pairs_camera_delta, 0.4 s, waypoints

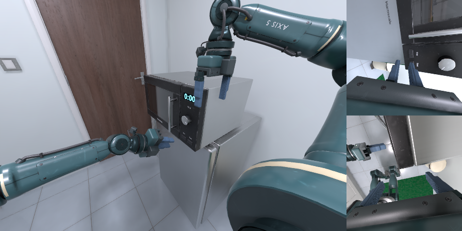R 120 -53 365, 0 89 45, 81 -26 52, 110. L -18 117 494, 73 14 67, 52 -74 -42, 24. Camera 1235, 0 -90 -45

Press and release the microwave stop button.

R: position x=+10 y=+7 z=-12 rotation rx=-0.1 ry=+0.0 rz=-0.1 | L: position x=-47 y=-9 z=-43 rotation rx=+0.0 ry=+0.3 rz=+0.3 grip=+53
